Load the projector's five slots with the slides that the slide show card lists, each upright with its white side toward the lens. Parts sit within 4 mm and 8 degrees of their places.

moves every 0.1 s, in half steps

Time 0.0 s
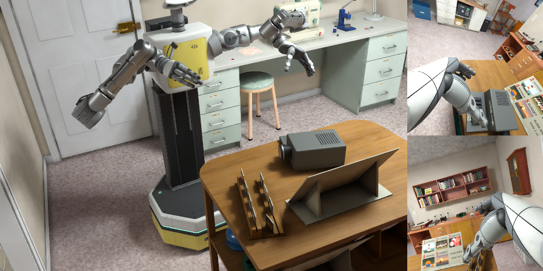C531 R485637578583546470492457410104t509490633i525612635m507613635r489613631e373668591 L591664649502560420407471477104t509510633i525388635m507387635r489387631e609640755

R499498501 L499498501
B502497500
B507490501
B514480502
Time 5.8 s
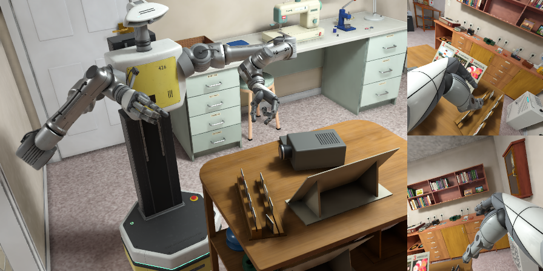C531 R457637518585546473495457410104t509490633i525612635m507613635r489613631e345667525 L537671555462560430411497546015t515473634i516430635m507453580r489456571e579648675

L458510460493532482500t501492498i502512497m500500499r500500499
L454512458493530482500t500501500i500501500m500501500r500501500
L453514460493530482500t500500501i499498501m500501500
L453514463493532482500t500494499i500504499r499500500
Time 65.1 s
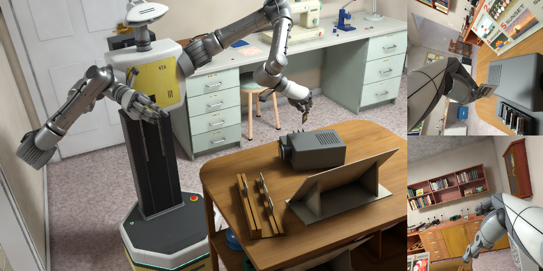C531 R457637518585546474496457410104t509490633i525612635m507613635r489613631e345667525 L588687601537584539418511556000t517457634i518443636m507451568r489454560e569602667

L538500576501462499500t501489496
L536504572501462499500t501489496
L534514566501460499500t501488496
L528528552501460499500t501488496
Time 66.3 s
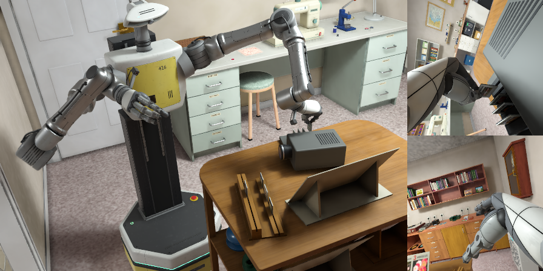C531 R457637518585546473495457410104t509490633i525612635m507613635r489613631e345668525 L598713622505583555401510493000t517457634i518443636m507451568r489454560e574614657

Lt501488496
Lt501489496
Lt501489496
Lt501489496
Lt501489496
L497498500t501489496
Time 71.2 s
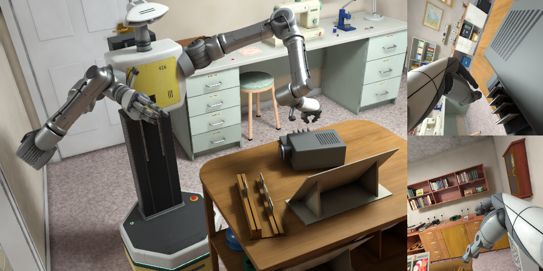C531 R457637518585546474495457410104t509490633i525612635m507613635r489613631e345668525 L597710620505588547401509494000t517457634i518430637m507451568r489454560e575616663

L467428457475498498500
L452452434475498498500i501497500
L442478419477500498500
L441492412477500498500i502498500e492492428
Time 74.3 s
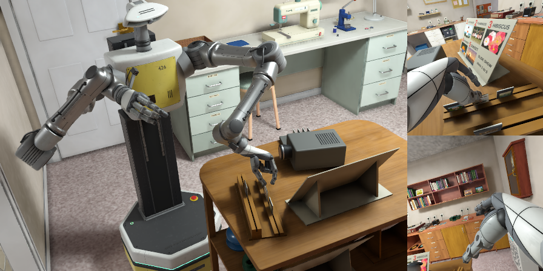C531 R457637517585546474495457410104t509490633i525612635m507613635r489613631e345667525 L539720529513590459402506482001t517457634i525429635m507451568r489454560e552630601

L501506501t499509501i492498500m500502512r500503511
L501514501i492502500
L500520503i494501500
L500520503i499504500
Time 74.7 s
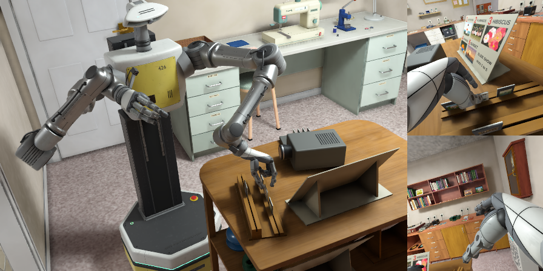C531 R457637517585546474495457410104t509490633i525612635m507613635r489613631e345667525 L539723529513590459402506482008t516465635i516429635m507453580r489457571e551632600

L500516503t500499500i500501500
L500510503t501494498i501505498m500500499r500500499
L500504503t500501500i500502500m500500501r501500500
Lt500499499i500502500m500499500r501500500
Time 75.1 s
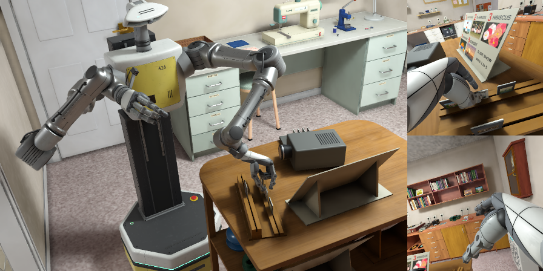C531 R457637517585546474495457410104t509490633i525612635m507613635r489613631e345667525 L539726529513590459402506482004t516463634i517433635m507453580r490457571e551634600

Lt500496499i500505499m500500498r500500498
Lt501490497i501509497m500500496r499500497
Lt499502501i499498501m500500501r499500501
Lt499502502i499498502
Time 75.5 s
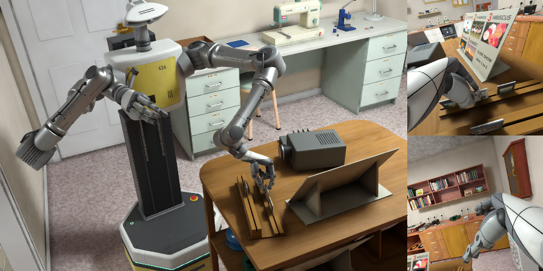C531 R457637517585546474495457410104t509490633i525612635m507613635r489613631e345667525 L539726529513590459402506482000t517460633i517436635m507453579r489457570e551634600

Lt500502502i500499502
Lt500497500i500504500
Lt501495500i501505500
Lt501495500i501505500
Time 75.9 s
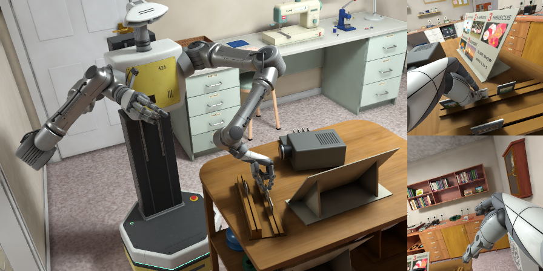C531 R457637517585546474495457410104t509490633i525612635m507613635r489613631e345667525 L539726529513590459402506482000t517458634i517439636m507453580r489457571e551634600

Li501505500
Lt500499500i500503500
Lt500495498i500505498m500500499r500500499
Lt501491496i501509496m500500497r500500497
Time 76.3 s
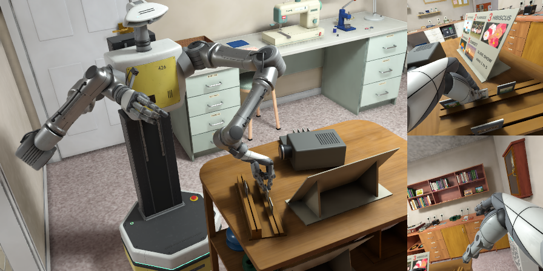C531 R457637517585546474495457410104t509490633i525612635m507613635r489613631e345667525 L539726529513590459402506482000t517457634i517441636m507453579r489457571e551634600

L501498501t501488495i502511495m500500496
L500482503t501489496r500500497
L500462503t501489496m500500497r500500497
L500444503t501489497m500500497r500500497
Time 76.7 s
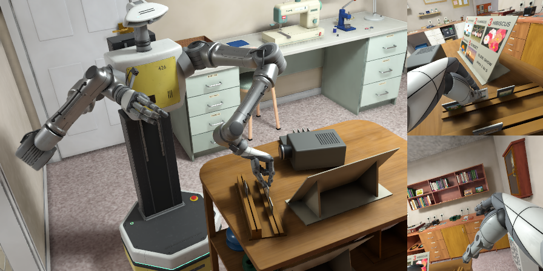C531 R457637517585546474495457410104t509490633i525612635m507613635r489613631e345667525 L539720529513590459402506482000t518456634i518442635m507453575r489456566e552631601

L499430501t501489497m500500497r500499497
L500412503t501489496m500500497r500499497e500444517
L503398506t501489496m500500497r500499497
L510398518t501490496m500500497r500499497
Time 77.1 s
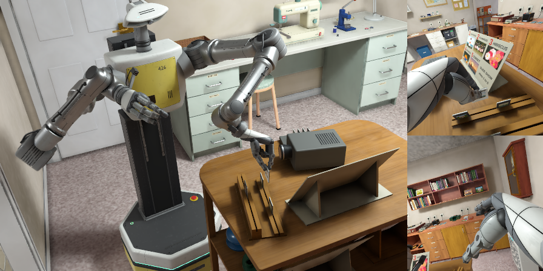C531 R457637517585546474495457410104t509490633i525612635m507613635r489613631e345668525 L539700530513590459402506482000t518456634i518441635m507452571r489455563e552619605

L523408536t501490496m500500497
L542436560t501490496m500499497r500499498
L555464578500502500500t501490496r500499499
L561484587t501489497
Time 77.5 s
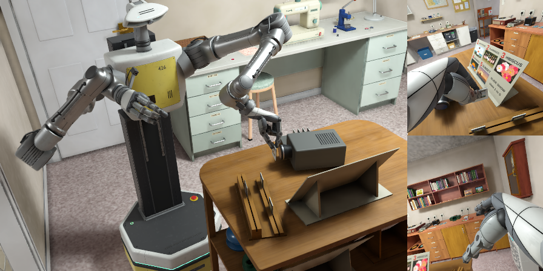C531 R457637517585546474495457410104t509490633i525612635m507613635r489613631e345668525 L549688544513590458402506483000t518456634i518442635m507451568r489454560e560609621

L562496591t501489497
L562500591t501489497e537494594
L561498590t501489496e531494597
L561498590t501489496
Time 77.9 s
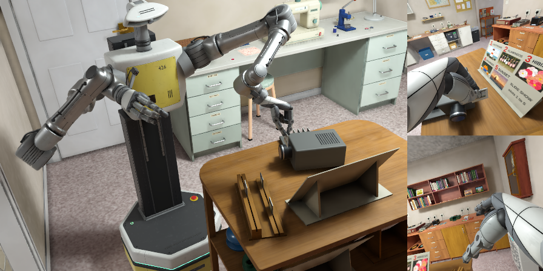C531 R457637517585546474496457410104t509490633i525612635m507613635r489613631e345667525 L563688563513590458402506483000t518456634i518441635m507451568r489454560e569607644

L561498590t501489496
L561498590t501490496
L561498590t501490496
L561496590t501490496
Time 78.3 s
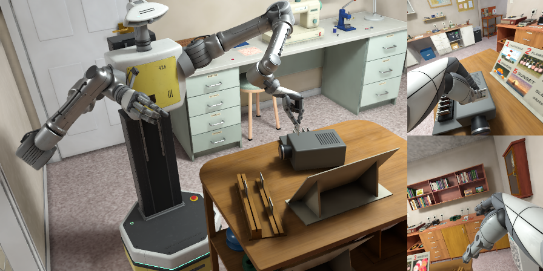C531 R457637518585546474496457410104t509490633i525612635m507613635r489613631e345667526 L577688583512590458402506483000t518456634i518441635m507451568r489454560e573610670

L559496591t501490496
L561496590t501489496
L559498588t501489497
L561498590t501489497
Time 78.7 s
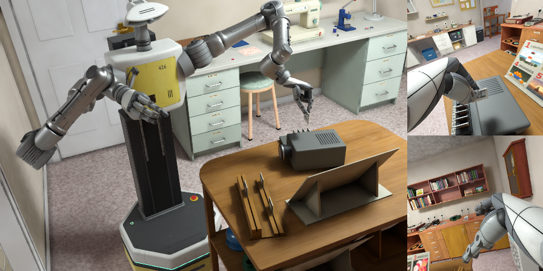C531 R457637518585546474496457410104t509490633i525612635m507613635r489613631e345668526 L590688603512590459402506483000t517456634i518441635m507451568r489454560e569614697

L559500588t501489496
L555516584t501489496
L549538576t500490496e471524561
L533562552t500490496
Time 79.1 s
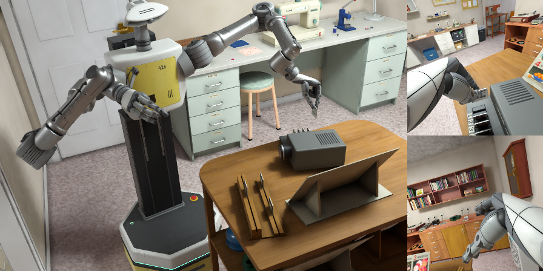C531 R457637518585546474496457410104t509490633i525612635m507613635r489613631e345668526 L602694620512590458402506483000t518456634i518441635m507451568r489454560e561619717

L516580527t500490496
L506576511501502499500t500489496
L500560503t500489497
L496548501t500489497
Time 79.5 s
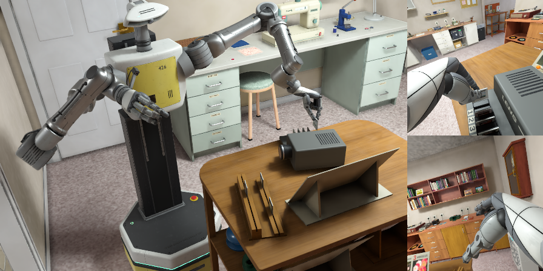C531 R457637517584546474495457410104t509490633i525612635m507613635r489613631e345668525 L604710622512590459401506485000t517456634i518441635m507451568r489454560e564619713

L496536501t500489496
L496518501t500489496
Lt500489496
Lt500490496
Lt500490496
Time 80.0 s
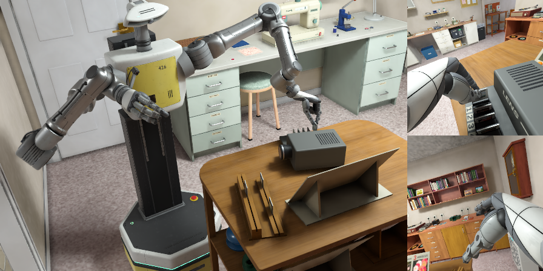C531 R457637518585546473495457410104t509490633i525612635m507613635r489613631e345668525 L604714622512590459401506484000t518456634i518441635m507451568r489454560e566619709

L499498501t500489496
Lt500489496
L497500500499502501500t500489496
L497502500500504506500t500489496
L497506500500504506500t500489496
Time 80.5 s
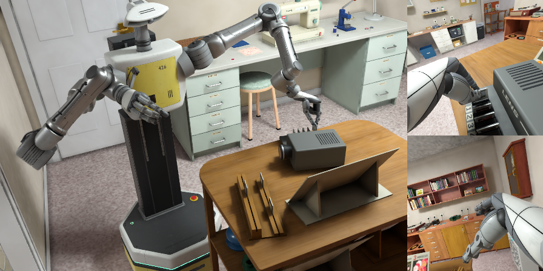C531 R457637518585546474495457410104t509490633i525612635m507613635r489613631e345668525 L604715622510590459401504486000t518456634i518441635m507451568r489454560e566619709

L497508500t500489496
L497508500500502500500t500489496
L499508501t500489496
L499510501t500489496
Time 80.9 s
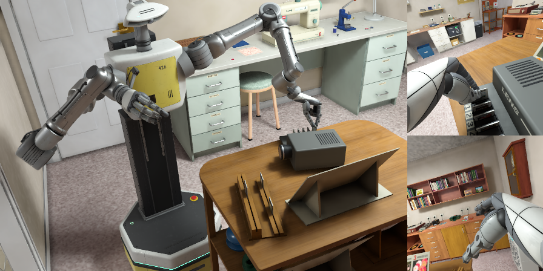C531 R457637518585546473495457410104t509490633i525612635m507613635r489613631e345668525 L604717622508591458401503487000t518456634i518441635m507451568r489454560e566619708

L497510500t500489496
L497508500t500489496
L497508503t500489496
L497508503t500489496
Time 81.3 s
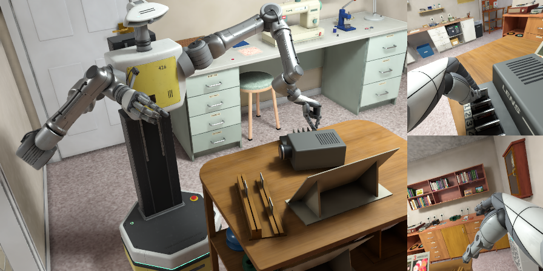C531 R457637518585546473495457410104t509490633i525612635m507613635r489613631e345668525 L604720622508591458401503487000t518456634i518441635m507451568r489454560e567620706

L497508500t500489496
L497508500t500489496
L497508500t500489496
L497508500t500489496
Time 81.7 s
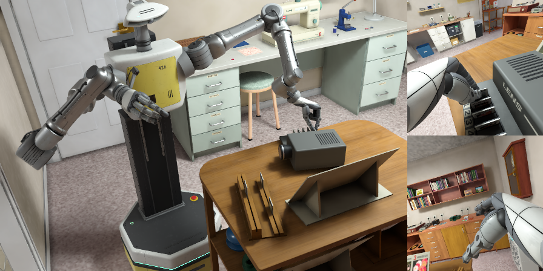C531 R457637518585546473495457410104t509490633i525612635m507613635r489613631e345668525 L604722622508591458401503487000t518456634i518441635m507451568r489454560e568620704

Lt500489496
Lt500489496
Lt500489496
L499498501t500489496
Lt500489496
Lt500489496
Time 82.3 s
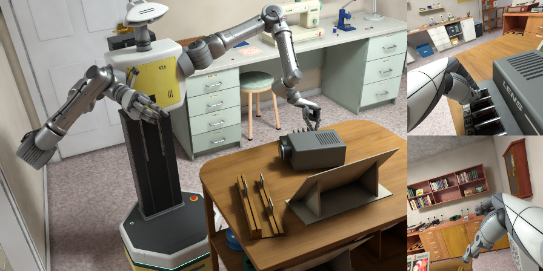C531 R457637518585546473495457410104t509490633i525612635m507613635r489613631e345668525 L604723622508591458401503487000t518456634i518441635m507451568r489454560e568620703

L497498500t500489496
L496496499t500489496
Lt500489496
L497498500t500489496
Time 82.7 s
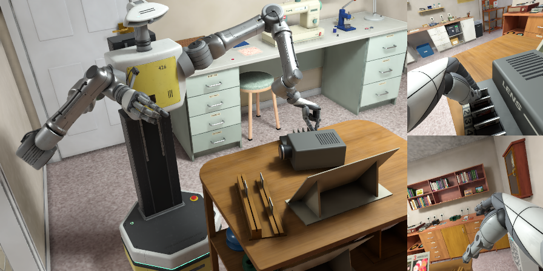C531 R457637518585546473495457410104t509490633i525612635m507613635r489613631e345668525 L603723622508591458401503487000t518456634i518441635m507451568r489454560e568620703

Lt500489496
Lt500495498i501507498
Lt500499500i500498500
Lt500499500
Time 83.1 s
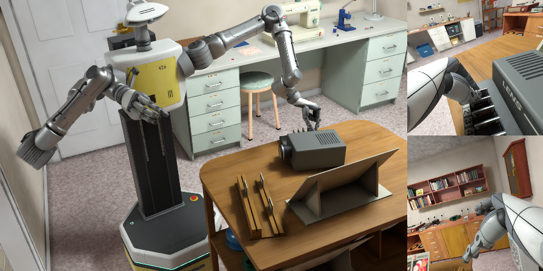C531 R457637518585546473495457410104t509490633i525612635m507613635r489613631e345668525 L603723622508591458401503487000t517457634i518440635m507451568r489454560e569620703

Lt500499500i501497500
Li501497500
hold
Li500498500
Li499498500
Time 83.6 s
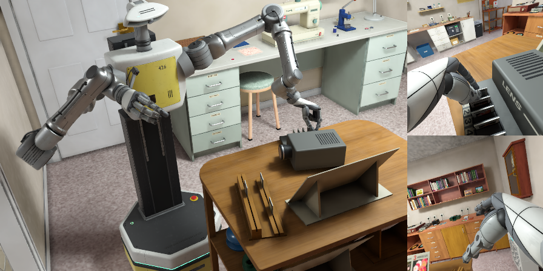C531 R457637518585546473495457410104t509490633i525612635m507613635r489613631e345668525 L603723622508591458401503487000t517456634i518436635m507451568r489454560e569620703

Li499498500
Li499498500
Li500498500
Li500498500
Li500498500
Li500498500
L499490501i500498500
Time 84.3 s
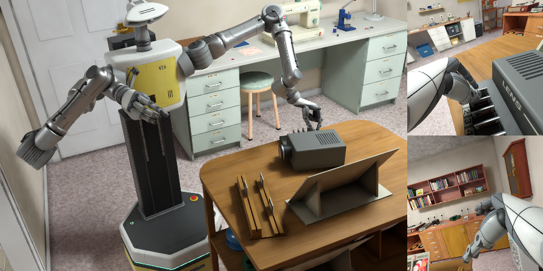C531 R457637518585546473495457410104t509490633i525612635m507613635r489613631e345668525 L603723622508591458401503487000t517456634i518432635m507451568r489454560e569620703

L499476501i500498500
L499462501500502500500i500498500
L496452501500506500500
L496436501500512500500i501499500
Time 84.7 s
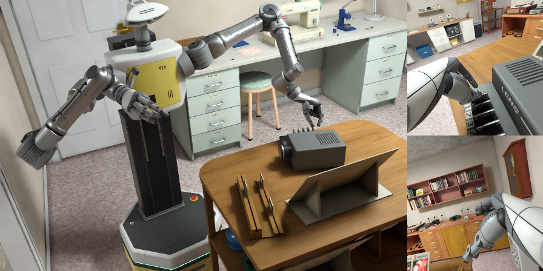C531 R457637518585546474495457410104t509490633i525612635m507613635r489613631e345668525 L603716622508591458401503489000t517456634i518430635m507451568r489454560e565619709

L494422503500516500500
L485414507499518499500i501500500
L466414515499520499500i501500500
L445426522500522500500i501500500
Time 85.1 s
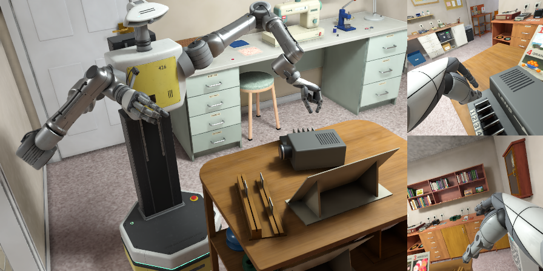C531 R457637518585546474495457410104t509490633i525612635m507613635r489613631e345668525 L600698624503591458400504502000t518456634i519429635m507451568r489454560e556620724

L428444525499522501500i501500500e444512569
L424460527499520501500i501500500e447516560
L427470527499518501500i501500500
L440480522500514500500i501500500
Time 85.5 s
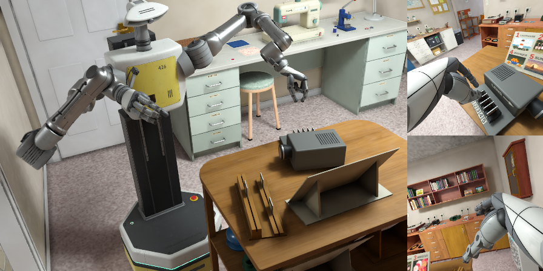C531 R457637518585546474495457410104t509490633i525612635m507613635r489613631e345668526 L584688629496591458402504517000t518456634i520429635m507451568r489454560e544623738

L455486518500510500500i501500500
L473492510500506503500i501500500
L487496504i501500500
Li501500500
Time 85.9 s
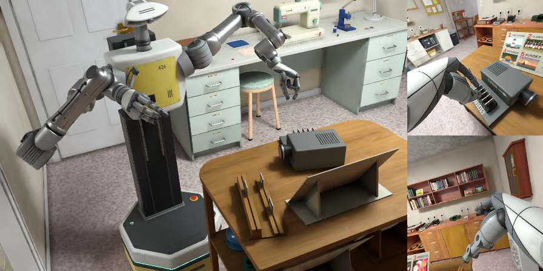C531 R457637518585546474495457410104t509490633i525612635m507613635r489613631e345668526 L578686632494591458402504522000t518456634i522430635m507451568r489454560e539623742

Li501500500
L499498501i501500500
Li501500500
Li501500500
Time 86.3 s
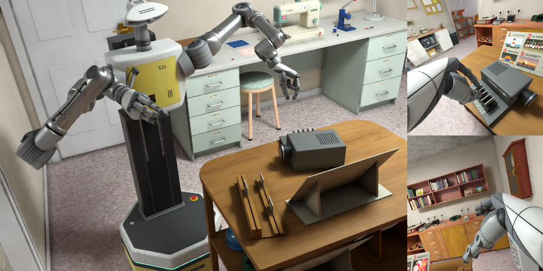C531 R457637518585546474495457410104t509490633i525612635m507613635r489613631e345668525 L578686632494591458402503522000t518456634i523430635m507451568r489454560e539623742

Lt498514500i494500500m500501513r501503511
Lt497517500i493496500
Lt497517500i496493500
Lt498513500i498490500
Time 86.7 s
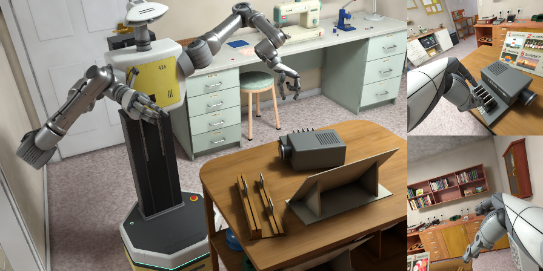C531 R457637518585546474495457410104t509490633i525612635m507613635r489613631e345668525 L578686632494591458402503522019t515473634i517424635m507453580r490457571e539623742

Lt498511500i499490500
Lt498511500i499490500
Li500493500
hold
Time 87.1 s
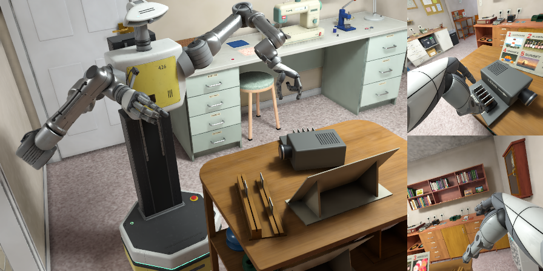C531 R457637518585546473495457410104t509490633i525612635m507613635r489613631e345668526 L578686632494591458402503522037t513485634i516413635m507452581r490457571e539623742

hold
hold
hold
hold
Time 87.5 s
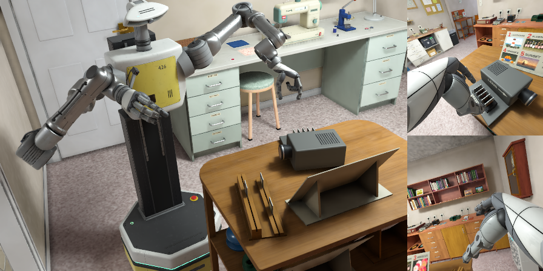C531 R457637518585546473495457410104t509490633i525612635m507613635r489613631e345668526 L578686632494591458402503522038t513486634i516412635m507452581r490457571e539623742

hold
hold
hold
hold
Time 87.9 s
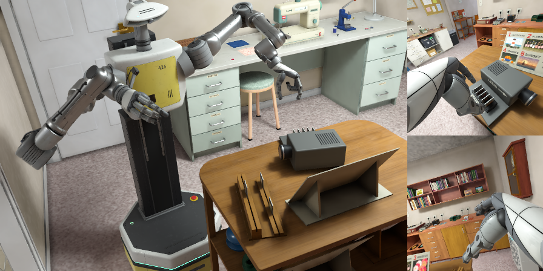C531 R457637518585546473495457410104t509490633i525612635m507613635r489613631e345668526 L578686632494591458402503522038t513486634i516412635m507452581r490457571e539623742

done
